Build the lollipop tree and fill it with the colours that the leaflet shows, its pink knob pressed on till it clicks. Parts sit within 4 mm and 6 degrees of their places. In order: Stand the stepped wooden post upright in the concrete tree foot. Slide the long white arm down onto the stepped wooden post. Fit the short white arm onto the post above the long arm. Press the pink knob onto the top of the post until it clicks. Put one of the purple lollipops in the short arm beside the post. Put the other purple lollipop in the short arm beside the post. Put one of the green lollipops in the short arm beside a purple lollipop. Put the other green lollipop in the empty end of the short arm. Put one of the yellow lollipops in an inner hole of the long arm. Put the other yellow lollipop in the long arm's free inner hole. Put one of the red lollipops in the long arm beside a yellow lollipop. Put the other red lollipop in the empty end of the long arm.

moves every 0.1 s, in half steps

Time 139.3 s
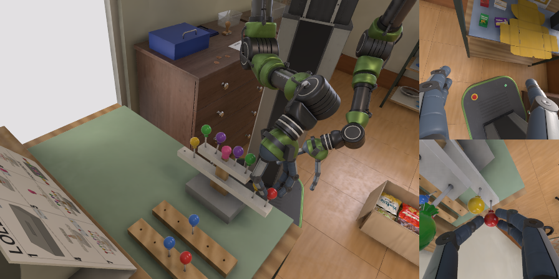C540 R549629353502596471595507530021t500482645i512519646m488521647e547590458 L600689425455584468424484563126t500575645i512426647m488426647e658588494

Rt500491500i500508500m500507500
Ri500506500m500505500
Rt500494500m500502500
hold
R499496504
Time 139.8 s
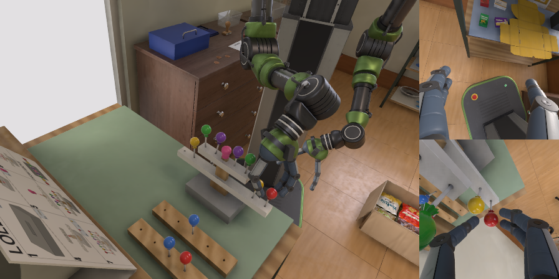C540 R549629353502596471595507530035t500474645i512526646m488526647e547590458 L600689425455584468424484563126t500575645i512426647m488426647e658588494

R499482504
R500468502
R498452501500500502500
R494448499500498502500
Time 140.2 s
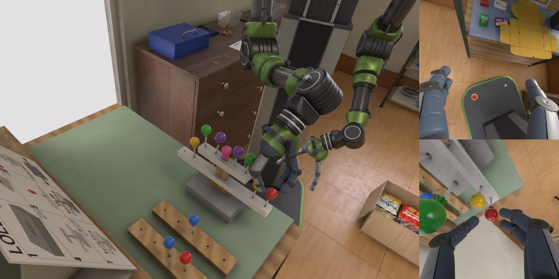C540 R549624353502596471595507530036t500473645i512526646m488526647e548590457 L600689425455584468424484563126t500575645i512426647m488426647e658588494

R480452487499494504500
R461466473501488506500
R437488453500484508500
R419510440500480510500
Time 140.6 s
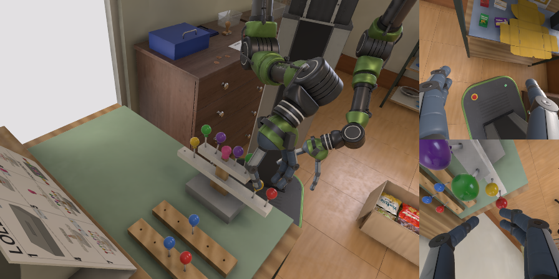C540 R543618348500596471593510535036t500473645i512526646m488526647e546589453 L600689425455583468424484563126t500575645i512426647m488426647e658588494

R409524434497478512500
R407532433497478514500
R407534431497478514500
R407536431497478512500
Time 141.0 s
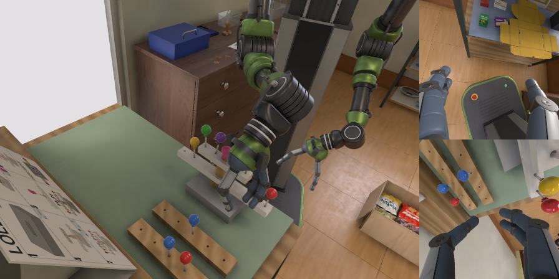C540 R526624336497596471586517547036t500473645i512526646m488526647e542586447 L600689425455584468424484563126t500575645i512426647m488426647e658588494

R407536431497478512500
R407538433497478512500
R414540437497478512500
R422542445497480512500
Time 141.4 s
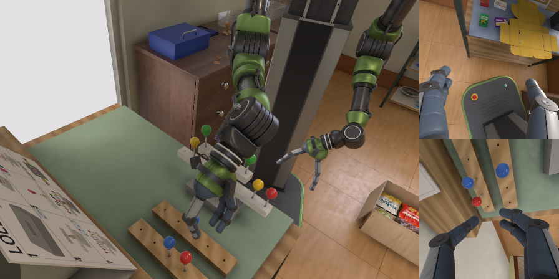C540 R512629326495595470579522557036t500473645i512526646m488526647e535580438 L600689425455584468424484563126t500575645i512426647m488426647e658588494

R445542461498484510500
R468538478496488507500
R487526493497494503500
R496510499
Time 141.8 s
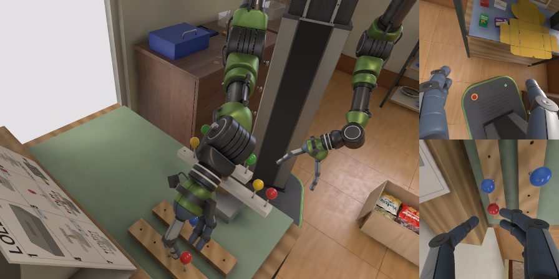C540 R502637319493595468572527564036t500473645i512526646m488526647e532577433 L600689425455584468424484563126t500575645i512426647m488426647e658588494

hold
hold
hold
R500510500
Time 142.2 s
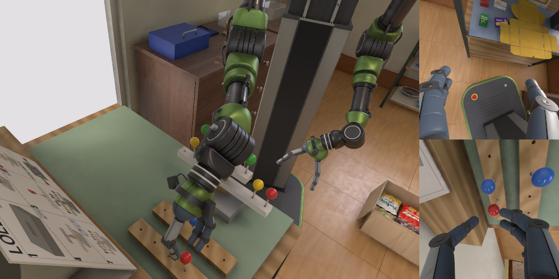C540 R502638319493594468571527564036t500473645i512526646m488526647e532576433 L600689425455584468424484563126t500575645i512426647m488426647e658588494

R500520500
R502530500
R501532502502498500500
R501528502
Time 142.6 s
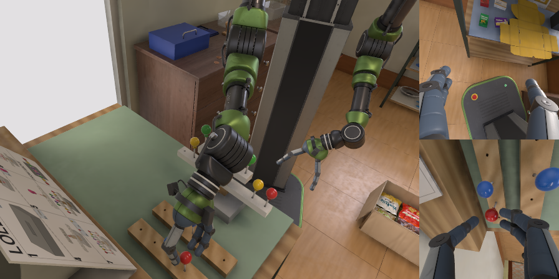C540 R502643319493595469571527565036t500473645i512526646m488526647e532575431 L600689425455584468424484563126t500575645i512426647m488426647e658588494

R500520502
R500510502
R500504502
hold
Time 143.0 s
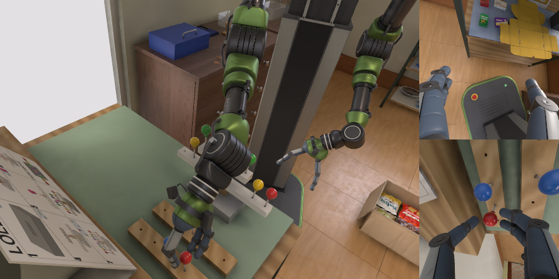C540 R502645319493595469571527565036t500473645i512526646m488526647e531574430 L600689425455584468424484563126t500575645i512426647m488426647e658588494

Rt500504500i500496500m500496500
Rm500495500
Rt500504500i500496500m500495500
Rt500504500i500496500m500495500
Rt500504500i500496500m500495500
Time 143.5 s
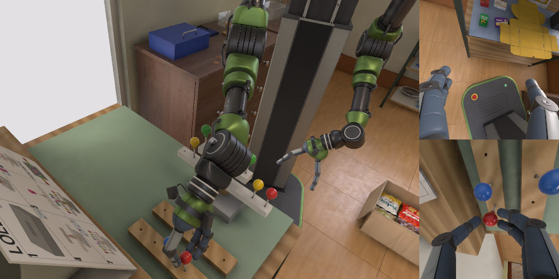C540 R502645318493595469571527565026t500478645i512522646m488521647e531574430 L600689425455584468424484563126t500575645i512426647m488426647e658588494

Rt500504500i500496500m500495500
Rt500504500i500496500m500495500
Rt500504500i500496500m500495500
Rt500499500i500496500m500499500
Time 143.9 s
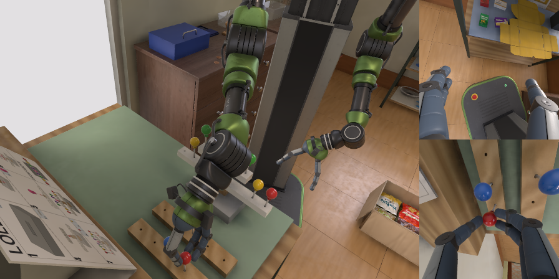C540 R502645318493595469571527565019t500481646i512517646m488517647e531574430 L600689425455584468424484563126t500575645i512426647m488426647e658588494

Ri500495500m500500499
Rt500505498i500498499m500495498
Rt500515495i500493497m500489496
Rt500518493i500492496m500487496
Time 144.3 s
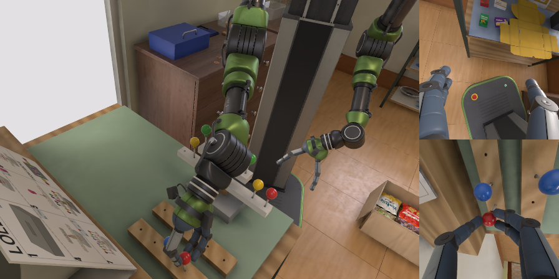C540 R502645318493595469571527565017t500482645i512516646m488515646e531574430 L600689425455584468424484563126t500575645i512426647m488426647e658588494

Ri500490496
R501494502t500514494
R501480502t500513495m500487495
R501460504
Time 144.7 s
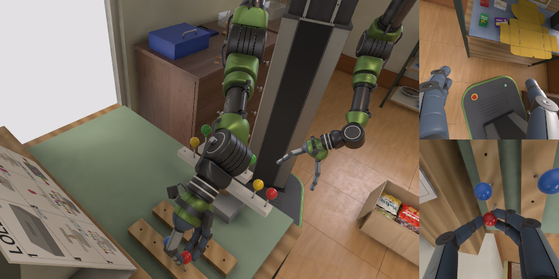C540 R502645318493595469571527565015t500484645i512516646m488516647e531575430 L600689425455584468424484563126t500575645i512426647m488426647e658588494

R498438518
R496422534
R493416564499498498500
R490414590499496498500t500515494i500488495m500485494
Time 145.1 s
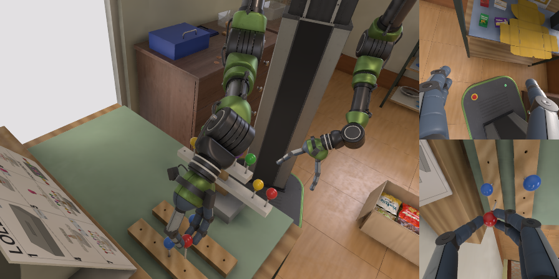C540 R502634322493595469571527565015t500483645i512516646m488516647e532580438 L600689425455584468424484563126t500575645i512426647m488426647e658588494

R487420610t500517493i500486495m500483494
R488424616500496500500t500519492i500485494m500482493
R489430621500496500500
R489434621500494500500
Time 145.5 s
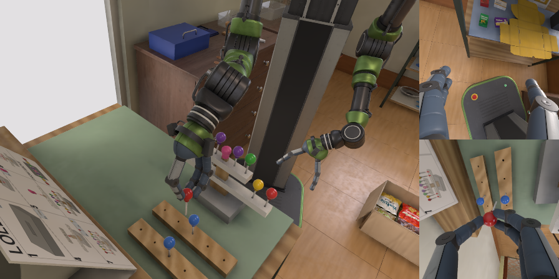C540 R500619343494594467569527567015t500484644i512515646m488515647e533590456 L600689425455583468424484563126t500575645i512426647m488426647e658588494

R488438622
R486440624500496498500
R485444628500496498500
R484450630500496498500
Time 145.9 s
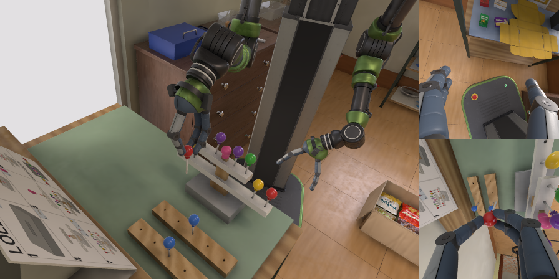C540 R498608365496594467568527569015t500484644i512515646m488515647e535594472 L600689425455583468424484563126t500575645i512426647m488426647e658588494

R486462632500496500500
R486476632500496500500
R487504626
R488534612500496498500
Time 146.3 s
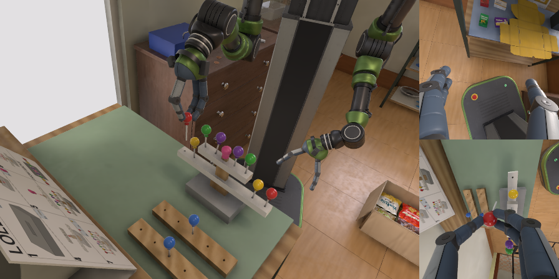C540 R496603388497594466566528570015t500484644i512515646m488515647e541596489 L600689425455584468424484563126t500575645i512426647m488426647e658588494

R491570582
R494592552
R498590526500498500500
R500570510
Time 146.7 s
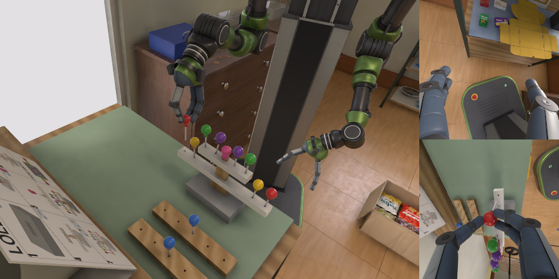C540 R495617400498594466565527571015t500484644i512515646m488515647e548595503 L600689425455583468424484563126t500575645i512426647m488426647e658588494

R501540502
hold
Rm500482492
hold
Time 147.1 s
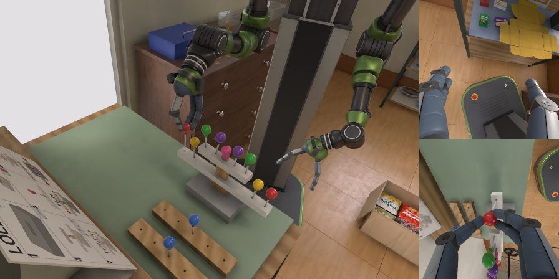C540 R495622400498594466564527571015t500484644i512515646m488515647e549595504 L600689425455584468424484563126t500575645i512426647m488426647e658588494

hold
R500502500
R500506498
R501510496
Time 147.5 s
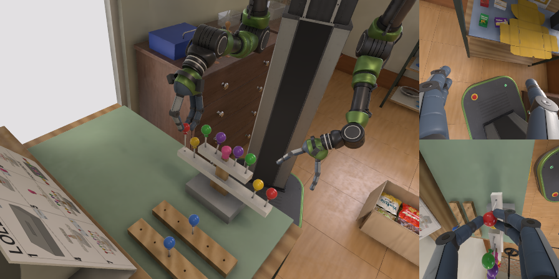C540 R495622400498594466565527571015t500484645i512515646m488515646e549595504 L600689425455583468424484563126t500575645i512426647m488426647e658588494

R501512496500500502500
R500512498
R500512500
R500512502
